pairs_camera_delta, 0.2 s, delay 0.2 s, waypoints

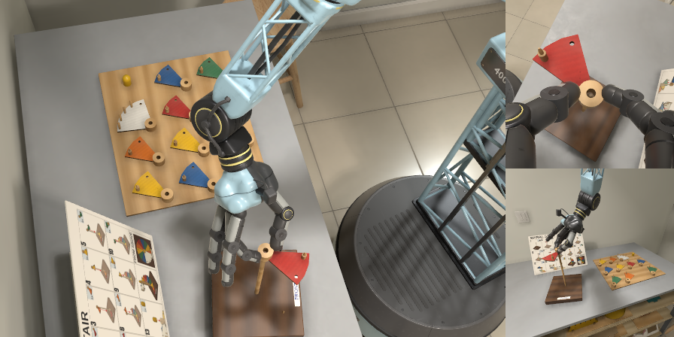R 23 148 1220, 28 88 38, -85 41 -33, 22, tips 0 -22 175, 30 99 175, 0 23 177, -30 99 175. Camera 1433, 6 -47 -88

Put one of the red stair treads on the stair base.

position x=-2 y=+19 z=+35 rotation rx=+0.0 ry=-0.1 rz=+0.1 grip=-14 thumb thumb_x=+0 thumb_y=+12 thumb_z=-4 middle middle_x=+0 middle_y=-19 middle_z=-7 ring ring_x=+0 ring_y=+0 ring_z=+0
